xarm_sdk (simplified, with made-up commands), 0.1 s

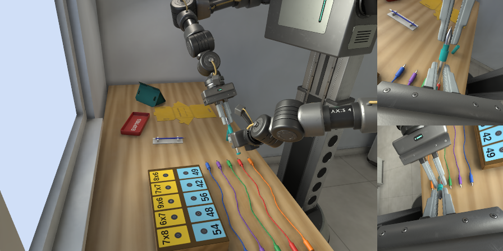R 441 51 903, -8 60 -80, 97 -15 -21, 10. L 436 94 852, -10 -80 -59, -99 3 12, 13. Base. Camera 935 707 1323, -41 -78 -48, -89 45 3
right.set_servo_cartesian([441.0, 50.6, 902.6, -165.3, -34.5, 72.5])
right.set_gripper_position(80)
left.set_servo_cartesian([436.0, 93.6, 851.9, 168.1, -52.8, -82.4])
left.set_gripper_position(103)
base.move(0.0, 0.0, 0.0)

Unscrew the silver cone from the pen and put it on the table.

right.set_servo_cartesian([440.3, 50.0, 903.0, -185.0, -36.6, 106.3])
right.set_gripper_position(1)
left.set_servo_cartesian([436.1, 93.7, 852.7, 168.1, -52.9, -82.4])
left.set_gripper_position(3)
